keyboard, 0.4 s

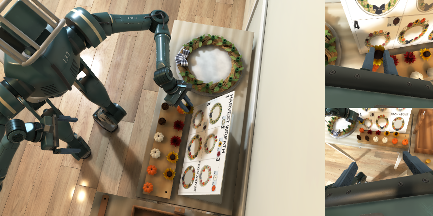R -341 1210 363, 76 65 12, 18 -3 -98, 110. L 85 1418 552, 51 80 -33, -54 0 -84, 22. Base. Camera 2336, -2 93 36, 100 2 0

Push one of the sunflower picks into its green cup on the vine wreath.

L> d26 f3 w89 q7 x6
